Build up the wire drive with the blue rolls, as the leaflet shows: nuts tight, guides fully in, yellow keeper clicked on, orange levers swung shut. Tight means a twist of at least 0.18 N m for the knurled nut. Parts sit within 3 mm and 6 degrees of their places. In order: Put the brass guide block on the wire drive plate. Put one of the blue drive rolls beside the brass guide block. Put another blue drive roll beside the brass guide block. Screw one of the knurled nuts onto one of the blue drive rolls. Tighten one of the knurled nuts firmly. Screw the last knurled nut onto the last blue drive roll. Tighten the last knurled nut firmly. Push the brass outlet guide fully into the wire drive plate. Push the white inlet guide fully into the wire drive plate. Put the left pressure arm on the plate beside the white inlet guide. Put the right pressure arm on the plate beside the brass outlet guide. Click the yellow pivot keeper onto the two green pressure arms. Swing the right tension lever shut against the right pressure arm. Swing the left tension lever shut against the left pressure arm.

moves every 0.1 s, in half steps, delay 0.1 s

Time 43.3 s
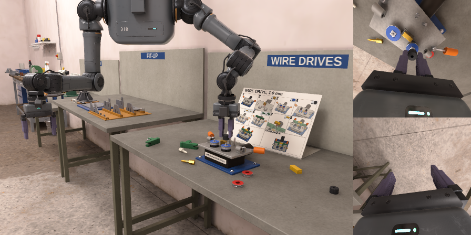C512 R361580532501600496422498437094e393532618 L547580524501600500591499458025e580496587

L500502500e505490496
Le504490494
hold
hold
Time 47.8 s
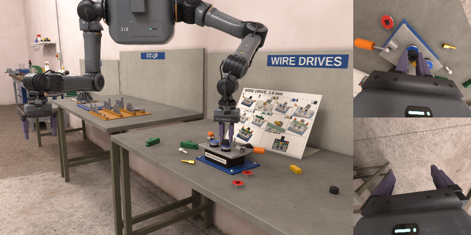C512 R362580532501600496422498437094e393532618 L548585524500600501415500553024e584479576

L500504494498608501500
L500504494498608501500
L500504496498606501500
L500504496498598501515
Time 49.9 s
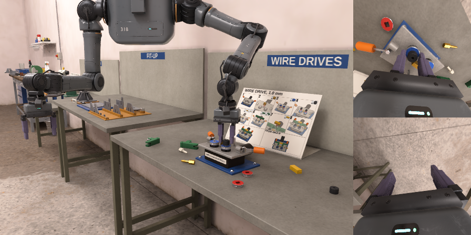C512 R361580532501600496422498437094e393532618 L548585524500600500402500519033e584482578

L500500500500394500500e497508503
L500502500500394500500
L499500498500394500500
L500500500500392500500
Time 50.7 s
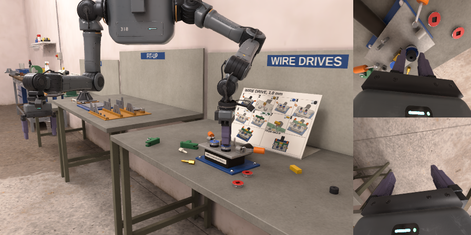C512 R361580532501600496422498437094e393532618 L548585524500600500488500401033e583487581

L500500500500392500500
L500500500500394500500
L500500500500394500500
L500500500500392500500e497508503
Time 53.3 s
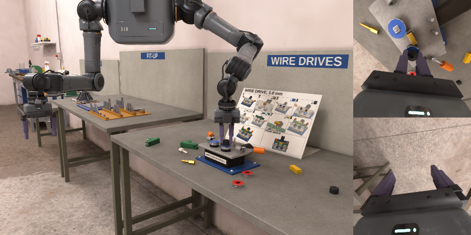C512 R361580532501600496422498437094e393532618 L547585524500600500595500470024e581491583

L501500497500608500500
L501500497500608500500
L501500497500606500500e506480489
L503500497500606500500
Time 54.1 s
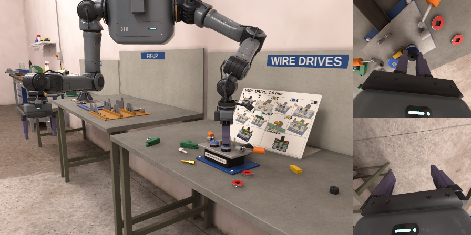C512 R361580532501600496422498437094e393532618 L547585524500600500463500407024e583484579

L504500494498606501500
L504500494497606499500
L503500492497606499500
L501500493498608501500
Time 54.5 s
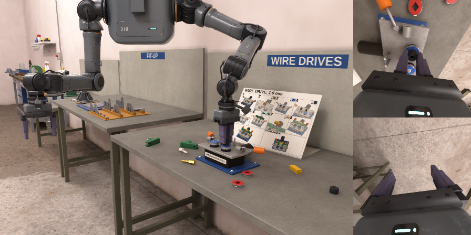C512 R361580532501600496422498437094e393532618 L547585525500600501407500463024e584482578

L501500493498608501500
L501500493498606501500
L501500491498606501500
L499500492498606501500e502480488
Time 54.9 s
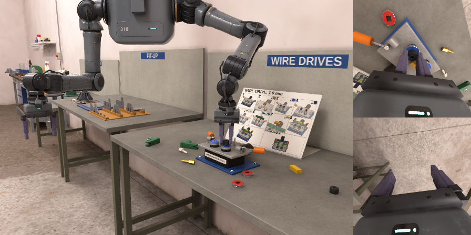C512 R361580532501600496422498437094e393532618 L548585525500600501410500544024e584479576

L499500492498606501500
L499500492498608501500
L500500494498608501500
L498500494498606501500
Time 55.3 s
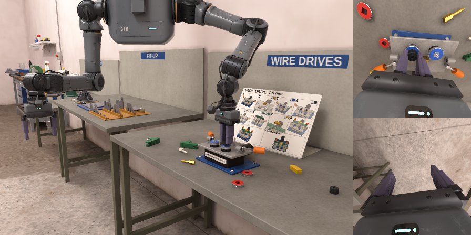C512 R361580532501600496422498437094e393532618 L548585524501600501471500596024e584476574

L498500494498600501515
L498500494501564502509
L498500494501524502500
L498500494498504501500
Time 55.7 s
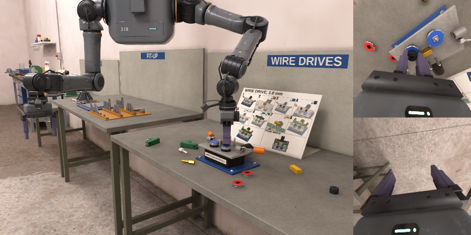C512 R361580532501600496422498437094e393532618 L548585524500600500520500598034e584474573

hold
L501500502
hold
hold
hold
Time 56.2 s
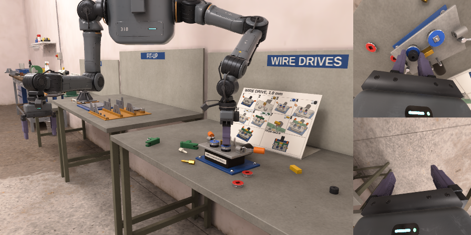C512 R361580532501600496422498437094e393532618 L548585524500600500519500598033e584474573

L500500500500454500500
L500500500500408500500
L501500502500394500500
L500500500500394500500
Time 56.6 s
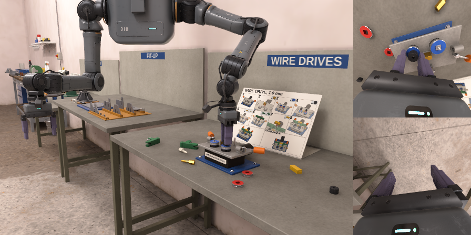C512 R361580532501600496422498437094e393532618 L548585524500600500465500594033e584476574

L500500500500394500500
L498500501500394500500
L500500500500394500500
L500500500500392500500
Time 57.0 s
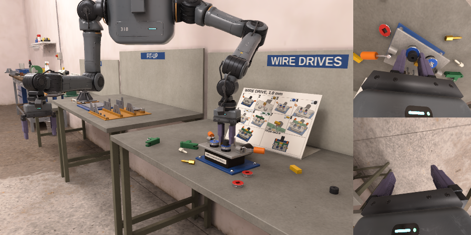C512 R361580532501600496422498437094e393532618 L548585524500600500408500539033e584479576

L500500500500392500500
L500500500500394500500e500506504
L500500500500394500500
L499500498500392500500
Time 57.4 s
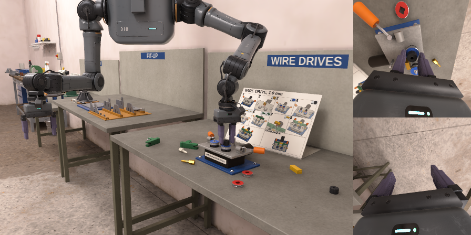C512 R361580532501600496422498437094e393532618 L548585524500600500409500459033e584481578

L498502501500392500500
L500500500500394500500
L500500500500394500500
L500500500500394500500
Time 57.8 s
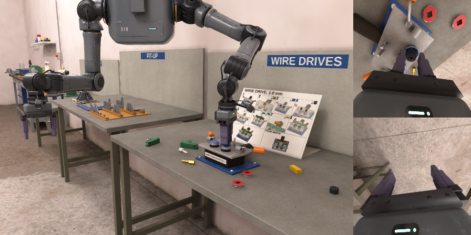C512 R361580532501600496422498437094e393532618 L548585524500600500468500405033e583484580

L501500502500394500500
L500500500500392500500
L500500500500392500500
L500500500500394500500
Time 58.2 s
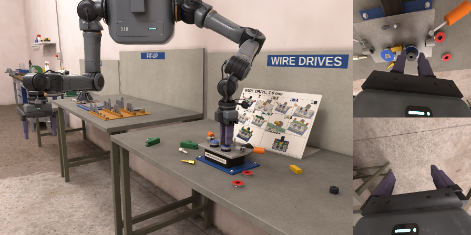C512 R361580532501600496422498437094e393532618 L548585524500600500548500412033e583488582

L500500500500394500500e495510504
L500500500500392500500
L500500500500392500500
L500500500500394500500
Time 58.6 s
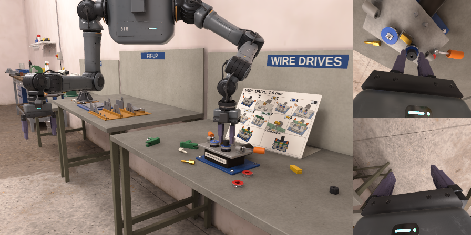C512 R361580532501600496422498437094e393532618 L548585524500600500597500475033e582490583

L500500500501394502500
L500500500501394502500
L500502500500392500500
L500502500500400500480
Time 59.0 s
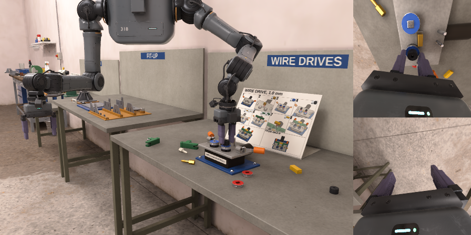C512 R361580532501600496422498437094e393532618 L548585524500600500584500554033e580494585

L500500500500438500500
L500500500500476500500
hold
hold
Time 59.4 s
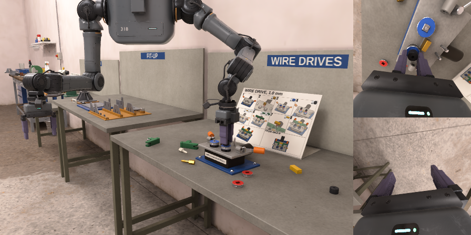C512 R362580532501600496422498437094e393532618 L548585524500600500565500576025e579495586

hold
hold
hold
L497500499500546500500e508486492
L497500499500592500500
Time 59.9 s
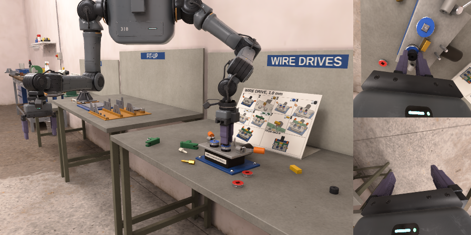C512 R362580532501600496422498437094e393532618 L548585524500600500575500566024e580494585

L497500499500606500500
L499500498500606500500
L499500498500608500500
L499500498500608500500
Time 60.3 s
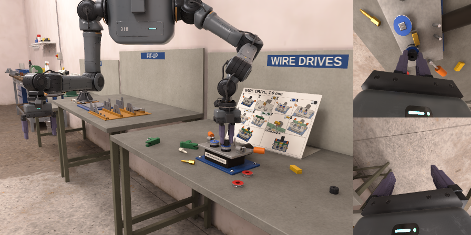C512 R361580532501600496422498437094e393532618 L547585524500600500600500490024e581491583

L500500500500606500500
L502500499500606500500
L502500499500608500500
L504500498500608500500
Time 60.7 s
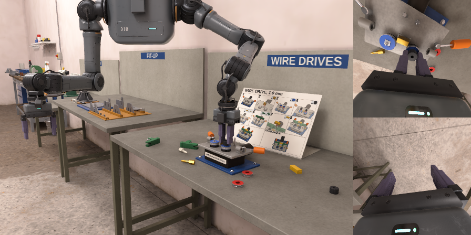C512 R361580532501600496422498437094e393532618 L547585524500600500560500420024e582488582

L503500497500606500500
L503500497500606500500
L505500496500606500500
L505500496499606498500
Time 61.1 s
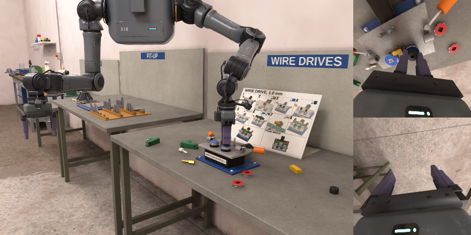C512 R361580532501600496422498437094e393532618 L547585524499600501483500402024e583485580

L504500494497606499500
L504500494498608501500e504480488
L504500494498608501500
L503500492497606499500
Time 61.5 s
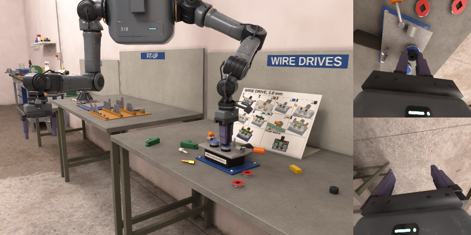C512 R361580532501600496422498437094e393532618 L547585525499600501416500446024e584482578

L503500492497606499500
L501500493497606499500
L501500491498606501500
L501500491498608501500
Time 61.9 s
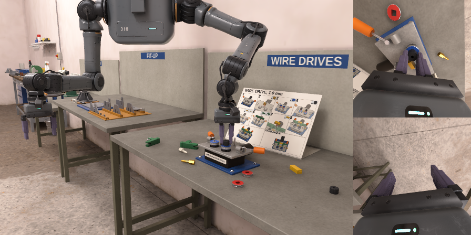C512 R361580532501600496422498437094e393532618 L548585525500600501403500524024e584479576

L499500492498608501500
L499500492498606501500
L499500492498606501500
L497500493499606503500
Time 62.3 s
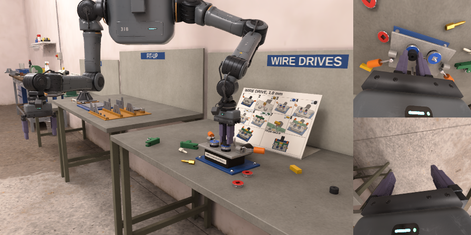C512 R362580532501600496422498437094e393532618 L548586525501600501452500588024e584477574

L497500493499606503500
L498500494499600503514
L498498494498564501509
L496498495498524501500
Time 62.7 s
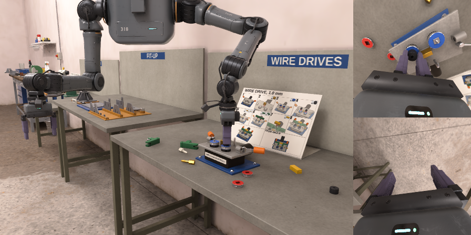C512 R361580532501600496422498437094e393532618 L548586524501600500518500598025e584475573

hold
L500502500
hold
hold
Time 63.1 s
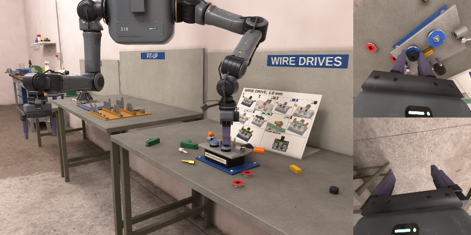C512 R361580532501600496422498437094e393532618 L548586524500600500520500598033e584475573

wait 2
L500500500500454500500
L500500500500408500500
L501500502500394500500e500508504
L501500502500394500500
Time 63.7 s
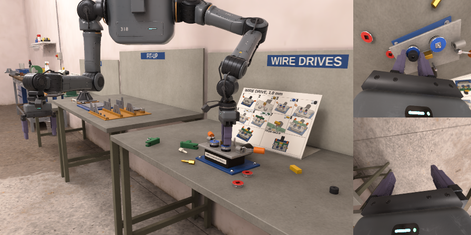C512 R361580532501600496422498437094e393532618 L548586524500600500475500597033e584476574

L499498498500394500500
L500500500500394500500
L500500500500394500500
L500500500500392500500
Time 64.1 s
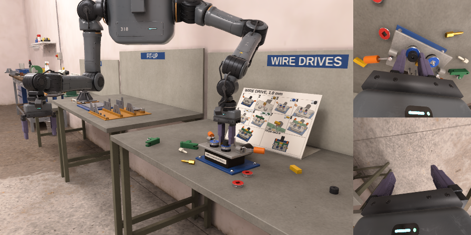C512 R361580532501600496422498437094e393532618 L548585524500600500412500548033e584479576

L500500500500392500500
L500500500500394500500
L500500500500394500500
L500500500500392500500
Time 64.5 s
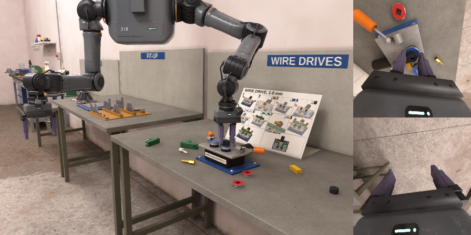C512 R361580532501600496422498437094e393532618 L548585524500600500405500469033e584482578

L500500500500392500500
L500500500500394500500e500506504
L500500500500394500500
L499500498500394500500
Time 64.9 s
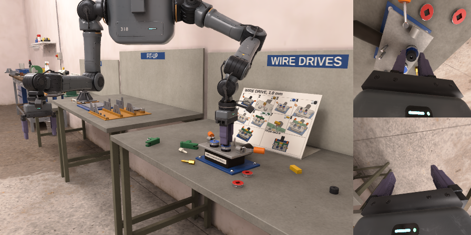C512 R361580532501600496422498437094e393532618 L548585524500600500459500409033e583484579

L500500500500392500500
L500500500500392500500
L500500500500394500500
L500500500500394500500
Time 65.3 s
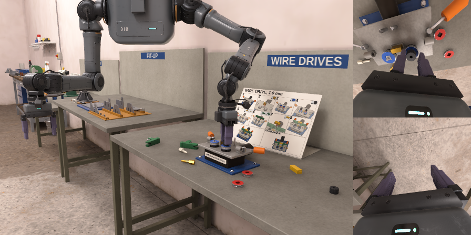C512 R361580532501600496422498437094e393532618 L548585524500600500539500408033e583487582

L500500500500394500500
L500500500500394500500
L500500500500392500500
L500500500500392500500
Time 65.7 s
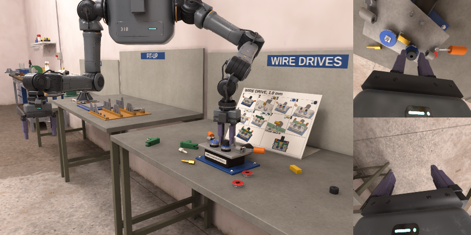C512 R361580532501600496422498437094e393532618 L548585524500600500594500465033e582491583

L498500501501394502500e495510504
L500500500500394500500
L500500500500392500500
L500500500500400500480
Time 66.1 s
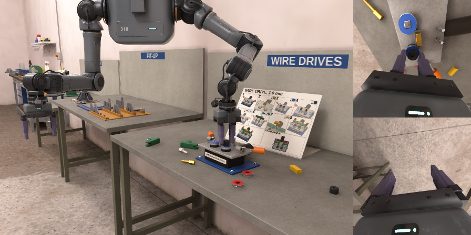C512 R361580532501600496422498437094e393532618 L548585524500600500589500545033e580494585

L501502502500438500500
L500500500500476500500
hold
hold
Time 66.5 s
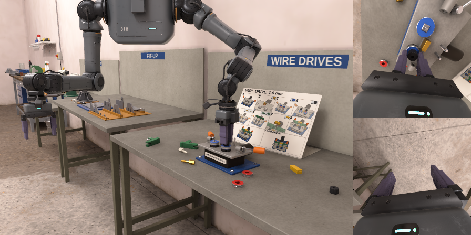C512 R362580532501600496422498437094e393532618 L548585524500600500565500576024e580495586

hold
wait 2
L498500496500546500500
L498500496500592500500
L499500498500606500500
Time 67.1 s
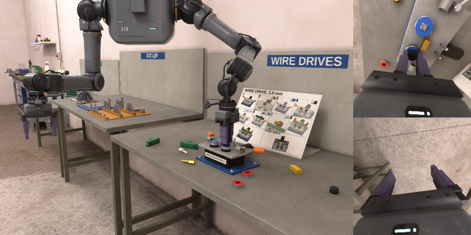C512 R362580532501600496422498437094e393532618 L548585524500600500581500558024e580494585

L499500498500608500500
L499500498500608500500
L499500498500606500500
L501500497500606500500
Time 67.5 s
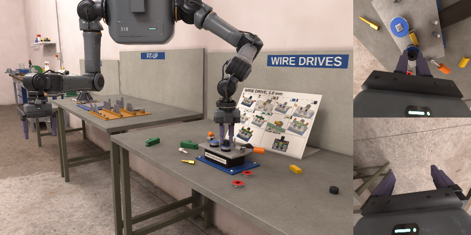C512 R361580532501600496422498437094e393532618 L547585524500600500598500480024e581491583

L501500497500608500500
L501500497500608500500e506480489
L503500497500606500500
L503500497500606500500
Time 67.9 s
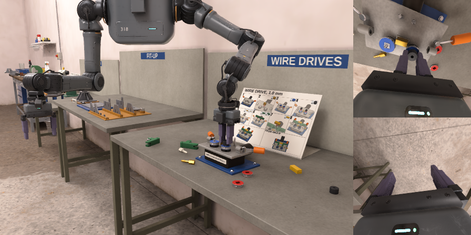C512 R361580532501600496422498437094e393532618 L547585524500600500552500414024e583487581

L503500497500606500500
L503500497500606500500
L505500496500608500500
L504500494497608499500
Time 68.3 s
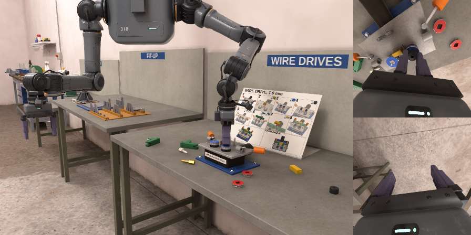C512 R361580532501600496422498437094e393532618 L547585524500600501473500404024e583484579

L504500494497606499500
L504500494497606499500
L503500492498606501500
L501500493498606501500
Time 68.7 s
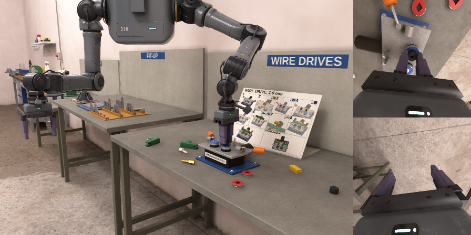C512 R361580532501600496422498437094e393532618 L547585525500600501411500454024e584482578

L501500493497606499500
L501500493498606501500
L501498491498608501500e502482488
L499498492498608501500e502480488
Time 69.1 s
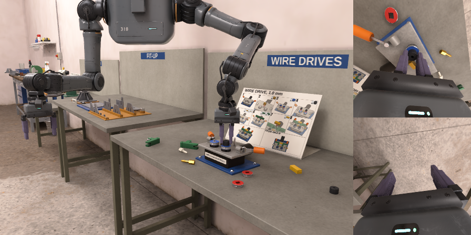C512 R361580532501600496422498437094e393532618 L548586525500600501406500534024e584479576

L499498492498606501500
L499498492498606501500
L497498493499608503500
L498498494499608503500
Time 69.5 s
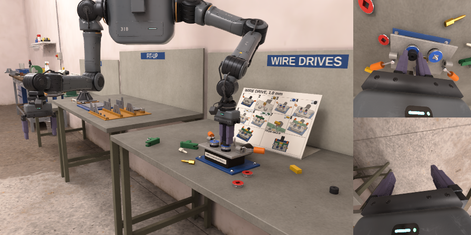C512 R361580532501600496422498437094e393532618 L548586524501600501461500592024e584476574

L498498494498600501514
L498498494498562501509
L498498494498524501500
hold
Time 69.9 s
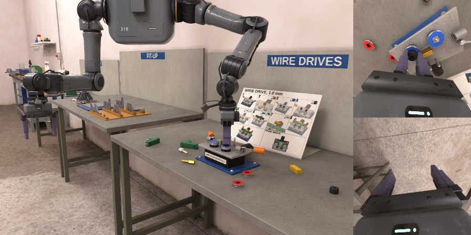C512 R361580532501600496422498437094e393532618 L548586524501600500519500598024e584474573

hold
hold
hold
hold
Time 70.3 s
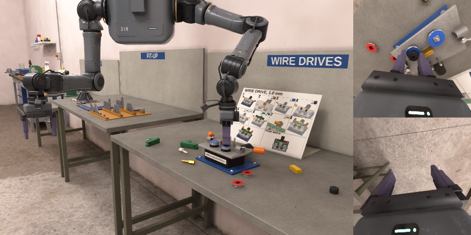C512 R361580532501600496422498437094e393532618 L548585524500600499520500598033e584474573

hold
L501502502501454502500
L501500502501410502500
L500500500502396499500
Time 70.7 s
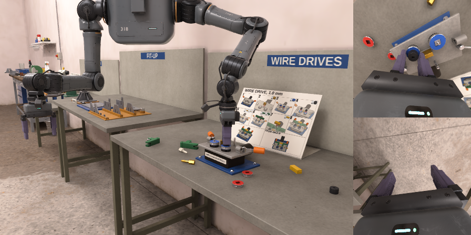C512 R361580532501600496422498437094e393532618 L548585524500600500486500599033e584475574

L499500498500396500500
L499500498500396500500
L501500502500394500500
L498500501500394500500
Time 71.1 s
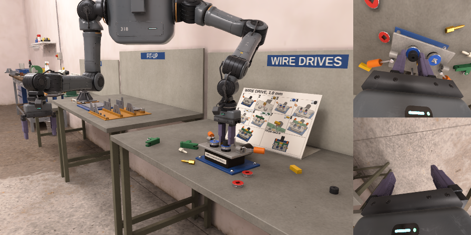C512 R361580532501600496422498437094e393532618 L548585524500600500419500558033e584478576

L500500500500396500500e500506504
L500500500500396500500
L500500500500394500500
L498502501500394500500
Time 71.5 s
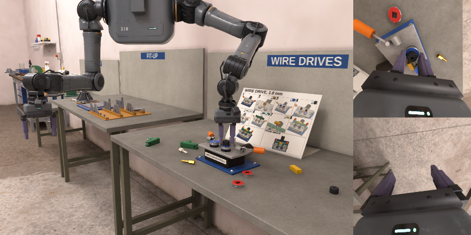C512 R361580532501600496422498437094e393532618 L548585524500600500402500481033e584481577

L500500500500396500500
L502500499500396500500
L500500500500394500500
L498500501500394500500
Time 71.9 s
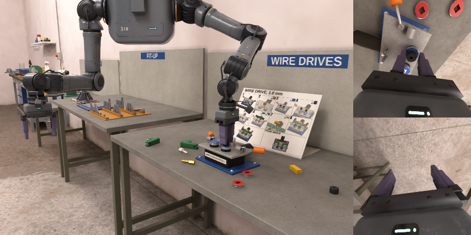C512 R361580532501600496422498437094e393532618 L548585524500600500446500416033e583484579

L500500500500396500500
L502500499502396499500
L502500499502394499500e497508503
L498500501500394500500
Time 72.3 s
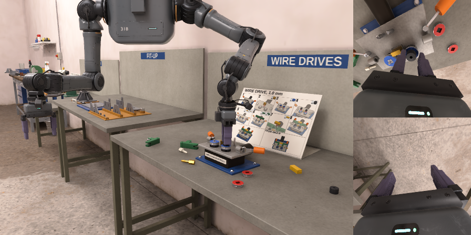C512 R361580532501600496422498437094e393532618 L548585524500600500523500403033e583486581

L499500503500396500500
L498500501500396500500
L499500498500394500500
L500500500500394500500
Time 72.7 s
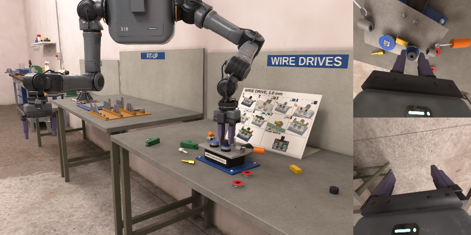C512 R361580532501600496422498437094e393532618 L547585524500600500586500449033e582489582

L503500501500402500480
L500500500500438500500
L499500498500476500500
hold
